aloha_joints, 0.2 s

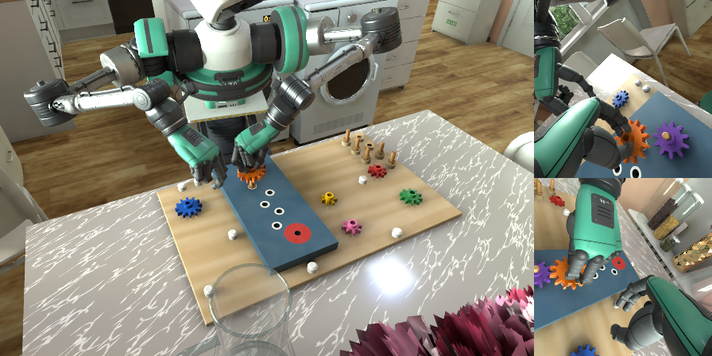R joints 93 59 -65 117 83 -69 12, 522 -127 904, 0 1 -100, 71 71 0, 27, tips 15 26 124, 24 68 125, 6 68 125, -10 40 66, -21 39 60. L joints -51 143 69 107 127 -46 -36, 468 -13 877, 0 -1 -100, 1 100 -1, 14, tips 15 -33 124, 23 -61 125, 6 -62 125, -10 -43 56, -22 -42 51. Torso joints 135. Base. Camera 1172 -166 1447, -74 20 -65, 27 96 0
[-0.889, 2.500, 1.208, 1.866, 2.220, -0.809, -0.621, 0.14, 0.015, -0.033, 0.124, 0.023, -0.061, 0.125, 0.006, -0.062, 0.125, -0.010, -0.043, 0.056, -0.022, -0.042, 0.051, 1.617, 1.038, -1.127, 2.045, 1.452, -1.201, 0.203, 0.29, 0.015, 0.026, 0.124, 0.024, 0.068, 0.125, 0.006, 0.068, 0.125, -0.010, 0.040, 0.066, -0.021, 0.039, 0.060, 0.135, 0.000, 0.000, 0.000]

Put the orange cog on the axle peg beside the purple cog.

[-0.902, 2.491, 1.204, 1.872, 2.216, -0.790, -0.629, 0.00, 0.016, -0.044, 0.120, 0.023, -0.056, 0.124, 0.006, -0.056, 0.123, -0.010, -0.043, 0.056, -0.021, -0.041, 0.052, 1.617, 1.038, -1.127, 2.045, 1.453, -1.201, 0.202, 0.29, 0.015, 0.026, 0.124, 0.024, 0.068, 0.125, 0.006, 0.068, 0.125, -0.010, 0.040, 0.066, -0.022, 0.039, 0.059, 0.135, 0.000, 0.000, 0.000]
